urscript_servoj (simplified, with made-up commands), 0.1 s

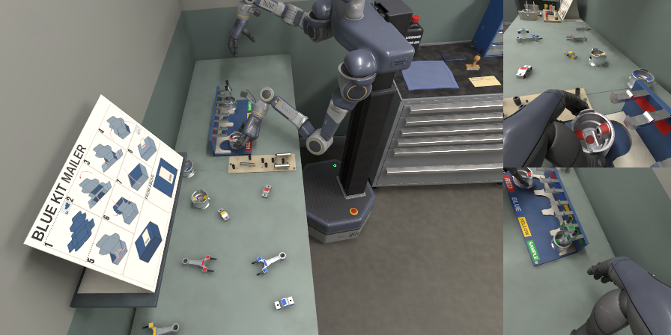R joints 74 80 -56 97 86 -103 -6, 421 -367 242, -23 -11 -97, 87 41 -26, 96, tips 15 -12 123, 21 106 124, 4 106 125, -13 107 122, -28 104 102. L joints -11 24 -34 91 -40 -100 128, 531 78 55, 65 -11 -75, -16 -99 1, 61, tips 16 -7 125, 24 -84 125, 7 -84 125, -10 -43 56, -22 -42 51. Torso joints 591. Base. Camera 520 1110 1074, -2 -64 -77, -99 14 -9
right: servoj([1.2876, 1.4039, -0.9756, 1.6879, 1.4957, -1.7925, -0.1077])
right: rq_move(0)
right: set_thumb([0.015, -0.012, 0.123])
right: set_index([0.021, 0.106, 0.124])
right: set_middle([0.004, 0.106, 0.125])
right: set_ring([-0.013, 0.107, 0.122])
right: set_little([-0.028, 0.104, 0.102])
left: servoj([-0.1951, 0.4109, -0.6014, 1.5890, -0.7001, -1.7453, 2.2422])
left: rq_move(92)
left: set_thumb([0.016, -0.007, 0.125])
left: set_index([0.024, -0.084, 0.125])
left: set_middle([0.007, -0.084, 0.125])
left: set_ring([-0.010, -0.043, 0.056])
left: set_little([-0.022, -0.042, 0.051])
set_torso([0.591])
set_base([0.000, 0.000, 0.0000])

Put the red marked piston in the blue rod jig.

right: servoj([1.2865, 1.4038, -0.9764, 1.6859, 1.4949, -1.7919, -0.1085])
left: servoj([-0.1967, 0.4290, -0.5944, 1.5591, -0.6893, -1.7310, 2.2463])
left: rq_move(131)
left: set_thumb([0.018, -0.038, 0.120])
left: set_index([0.023, -0.069, 0.124])
left: set_middle([0.006, -0.070, 0.122])
left: set_ring([-0.011, -0.043, 0.056])
set_base([0.000, 0.000, -0.0001])
